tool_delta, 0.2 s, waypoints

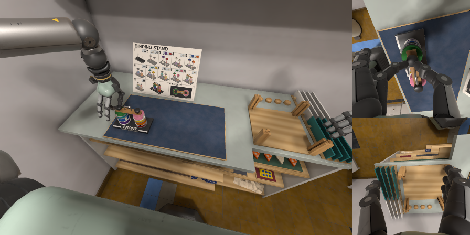R 577 355 234, 0 100 0, -98 0 20, 126, tips 0 -75 145, 23 74 147, 0 74 147, -23 74 147. L -281 450 455, 0 100 0, 46 0 89, 10, tips 0 14 144, 23 -84 142, 0 -13 145, -23 -83 142. Base. Head 12 50. Camera 596, 0 77 64, 100 0 0

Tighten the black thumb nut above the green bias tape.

R499501500 L500501509500500524490t500479490i500502501m500533482r500501501 B500500500 E500500
